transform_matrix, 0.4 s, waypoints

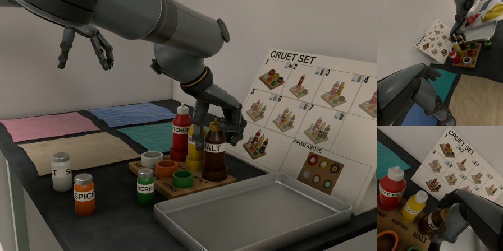R 620 -212 103, 0 0 -100, 100 -1 0, 61, tips 17 7 124, 27 85 125, 6 85 125, -13 41 66. L 474 170 225, 2 0 -100, -82 58 -1, 96, tips 17 13 122, 29 -106 123, 6 -107 125, -18 -107 121. Base. Camera 107 -919 390, 51 81 -28, 85 -53 1
right matrix: 0.009 1.000 0.002 0.620 1.000 -0.009 0.001 -0.212 0.001 0.002 -1.000 0.103; gripper: 0.061; thumb: 0.017 0.007 0.124; index: 0.027 0.085 0.125; middle: 0.006 0.085 0.125; ring: -0.013 0.041 0.066
left matrix: -0.576 -0.817 0.017 0.474 -0.817 0.576 0.003 0.170 -0.012 -0.012 -1.000 0.225; gripper: 0.096; thumb: 0.017 0.013 0.122; index: 0.029 -0.106 0.123; middle: 0.006 -0.107 0.125; ring: -0.018 -0.107 0.121
base: 0.000 0.000 0.000

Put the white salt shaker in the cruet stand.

right matrix: 0.009 1.000 0.002 0.620 1.000 -0.009 0.001 -0.212 0.001 0.002 -1.000 0.137; gripper: 0.062; ring: -0.013 0.041 0.067
left matrix: -0.576 -0.817 0.017 0.473 -0.817 0.576 0.003 0.170 -0.013 -0.012 -1.000 0.225
